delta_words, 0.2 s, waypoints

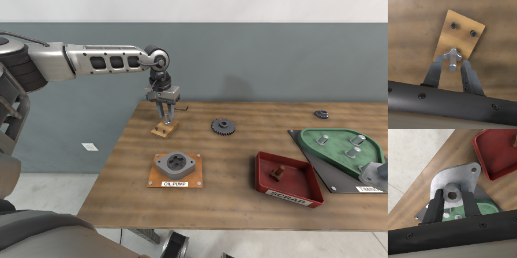R 402 245 124, 0 100 0, -83 0 56, 29. L -108 331 420, 0 100 0, -95 0 32, 32. Base. Head 19 44. Camera 1210, 0 70 72, 100 0 0

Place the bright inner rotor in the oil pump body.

R up 1 close 29 L up 1 tipaway 0 close 32 B500500500
